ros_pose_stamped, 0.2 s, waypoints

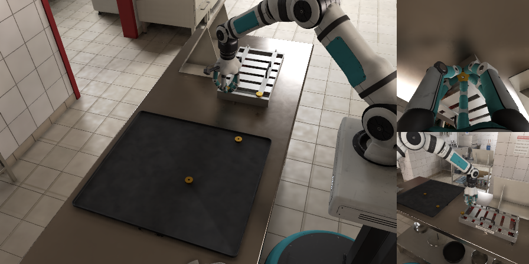R 603 -346 60, 0 0 -100, -1 -100 0, 20, tips 0 -17 146, 17 -6 146, 13 13 146, -9 16 145, -17 -5 146. Base. Camera 273 784 933, 28 -67 -69, -94 -35 -4
pose: {position: {x: 0.6028, y: -0.3460, z: 0.0603}, orientation: {x: 1.000, y: -0.005, z: -0.001, w: 0.001}}
gripper: {position: 0.0197}
thumb: {thumb_x: 0.0000, thumb_y: -0.0173, thumb_z: 0.1456}
index: {index_x: 0.0165, index_y: -0.0063, index_z: 0.1459}
middle: {middle_x: 0.0127, middle_y: 0.0134, middle_z: 0.1463}
ring: {ring_x: -0.0087, ring_y: 0.0156, ring_z: 0.1453}
little: {little_x: -0.0168, little_y: -0.0052, little_z: 0.1464}
base: {forward: 0.0000, left: 0.0000, turn_left: 0.000}

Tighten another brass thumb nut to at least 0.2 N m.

pose: {position: {x: 0.6031, y: -0.3459, z: 0.0611}, orientation: {x: 0.995, y: -0.101, z: 0.001, w: -0.003}}
gripper: {position: 0.0047}
thumb: {thumb_x: 0.0000, thumb_y: -0.0007, thumb_z: 0.1359}
index: {index_x: -0.0057, index_y: 0.0007, index_z: 0.1312}
middle: {middle_x: -0.0069, middle_y: -0.0033, middle_z: 0.1303}
ring: {ring_x: 0.0026, ring_y: -0.0040, ring_z: 0.1315}
little: {little_x: 0.0085, little_y: 0.0018, little_z: 0.1299}
base: {forward: 0.0000, left: -0.0002, turn_left: 0.000}
